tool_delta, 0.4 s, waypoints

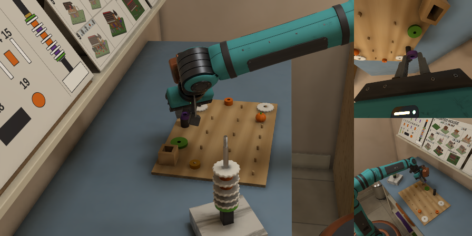R -22 617 1041, -17 82 55, -95 1 -30, 25. Camera 1564, -4 52 85, 100 7 0

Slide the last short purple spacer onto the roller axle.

R553510353467500455475
